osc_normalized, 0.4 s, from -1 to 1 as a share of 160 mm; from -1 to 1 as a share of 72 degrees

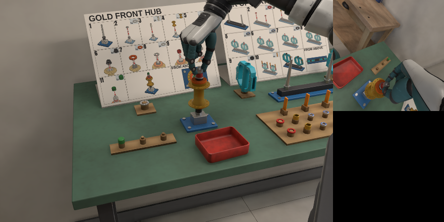R 457 -431 163, 1 0 -100, 47 88 0, 4, tips 15 34 124, 15 61 125, 7 45 63, -10 42 56, -22 41 51. Base. Camera 164 245 458, 44 -75 -50, -87 -49 -4

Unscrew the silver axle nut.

[0.005, 0.006, 0.004, 0.003, 0.004, 0.267, 1.00, 0.000, 0.000, 0.000, 0.000, -0.004, -0.006, 0.000, 0.000, 0.000, -0.002, 0.007, -0.006, 0.000, 0.000, 0.000, 0.000, 0.000, 0.000]
